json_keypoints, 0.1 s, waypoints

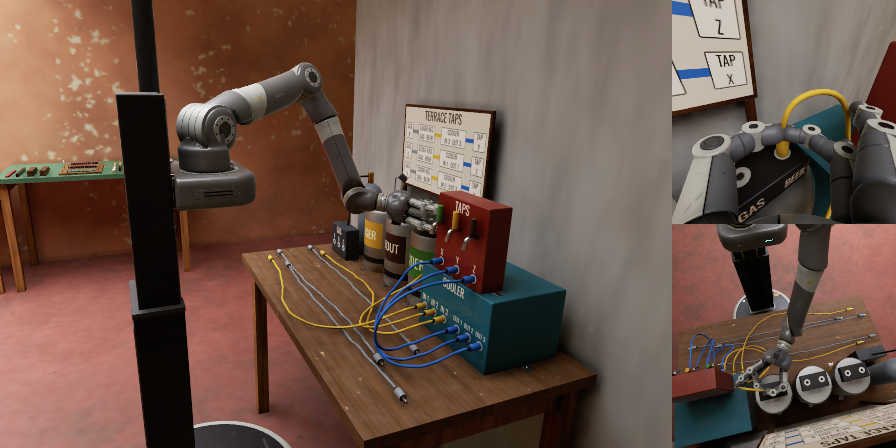R 753 -69 318, 79 -61 -10, -61 -79 -4, 0, tips 0 -12 157, 30 94 177, 0 6 159, -30 94 177. Base. Camera -150 -1258 696, 40 87 -28, 91 -41 2
{"arm": {"points": [658.5, 4.6, 329.6, 759.1, -60.7, 318.3, 746.8, -76.4, 317.5], "thumb": [0.0, -11.6, 157.1], "index": [30.3, 94.4, 176.7], "middle": [0.0, 6.1, 159.5], "ring": [-30.3, 93.9, 176.8]}, "base": [0.0, 0.0, 0.000]}

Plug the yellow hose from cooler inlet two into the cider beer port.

{"arm": {"points": [658.8, 4.2, 335.1, 759.5, -60.6, 322.3, 747.2, -76.5, 321.9], "thumb": [0.0, 4.8, 146.5], "index": [30.3, 94.6, 176.4], "middle": [0.0, -19.8, 139.3], "ring": [-30.3, 93.8, 176.9]}, "base": [0.3, 0.0, 0.001]}
